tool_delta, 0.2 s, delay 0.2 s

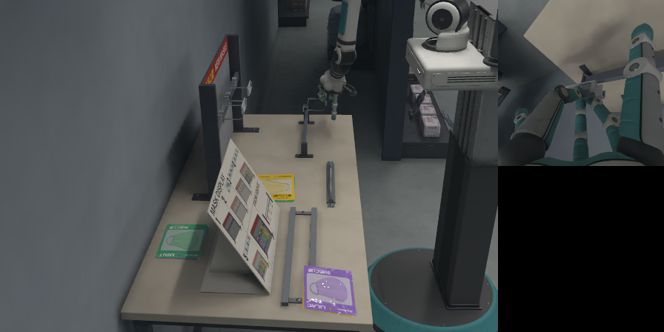R 276 909 2214, -21 86 46, -97 -24 1, 0, tips 0 -6 146, 102 -33 138, 6 7 147, -5 7 147, -104 -34 137. Base. Camera 1057, -2 48 88, 100 5 0

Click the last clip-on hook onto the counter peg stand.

R479561426496486493504t500515490i492503505m490486489r512485488l504501503 B500500500
